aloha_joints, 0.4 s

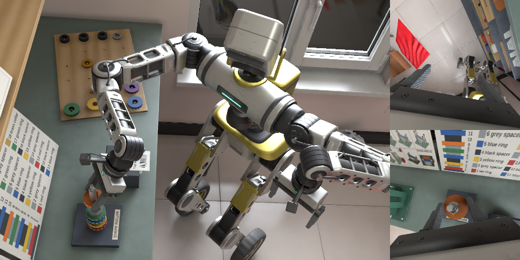R joints 92 18 -83 83 -120 96 85, 574 -82 182, 48 -20 -86, -39 -92 -1, 54. L joints 12 105 23 125 124 -108 43, 260 338 285, 0 0 -100, 0 -100 0, 110. Torso joints 354. Base. Camera 917 488 1323, -50 -37 -78, -69 72 9
[0.214, 1.827, 0.402, 2.189, 2.162, -1.892, 0.744, 1.00, 1.613, 0.305, -1.456, 1.450, -2.093, 1.668, 1.489, 0.49, 0.354, 0.000, 0.000, 0.000]

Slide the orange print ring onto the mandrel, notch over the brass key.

[0.215, 1.826, 0.401, 2.190, 2.162, -1.893, 0.744, 1.00, 1.526, 0.314, -1.506, 1.467, -2.163, 1.596, 1.535, 0.40, 0.354, 0.000, 0.000, 0.000]
